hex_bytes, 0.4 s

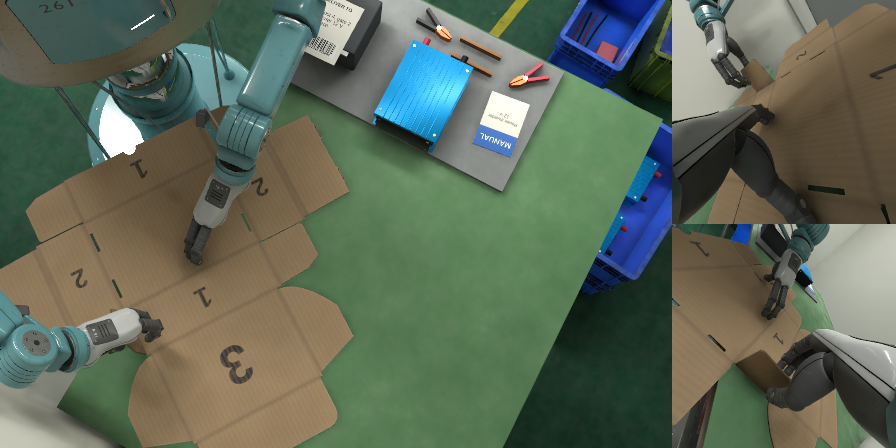R -329 1350 102, 6 99 -12, 88 0 47, 31, tips 15 24 124, 21 70 125, 4 70 125. L -205 1412 315, 0 100 -3, 47 3 88, 96, tips 15 37 105, 21 -130 107, 4 -131 108. Base. Camera 1408, 0 98 21, 100 0 0

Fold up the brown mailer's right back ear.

80580281A800800800C098048298008017C68057FF7CA8048008008008008008000007FD7F37FF8008008007FF81080C800800800
